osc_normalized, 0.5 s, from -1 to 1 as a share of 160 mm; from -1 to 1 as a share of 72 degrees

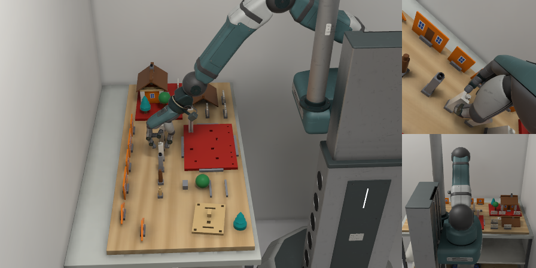R 5 632 80, -5 0 -100, 1 100 0, 14, tips 15 27 124, 15 68 125, 7 44 74. Base. Camera -1356 550 1118, 81 -3 -59, -4 -100 -1

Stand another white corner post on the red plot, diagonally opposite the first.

[0.000, 0.000, 0.000, 0.000, 0.000, 0.000, 0.93, 0.000, 0.045, 0.000, 0.010, -0.062, 0.001, 0.000, 0.000, 0.000, 0.000, 0.000, 0.000]
